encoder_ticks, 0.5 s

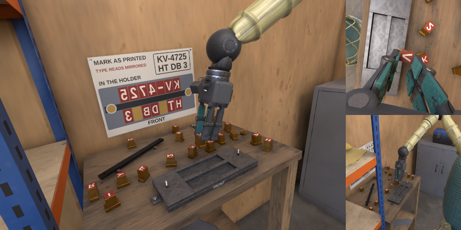R joints 132 30 48 124 -63 -42 -14, 587 -10 105, 3 26 -96, 100 -8 1, 23. Torso joints 596. Base. Camera 210 240 316, 88 -36 -32, -41 -91 -11
3545,2388,2591,3461,1331,1565,1886,23,596,0,0,2048

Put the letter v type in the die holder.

3539,2436,2588,3492,1328,1541,1792,0,597,0,0,2048
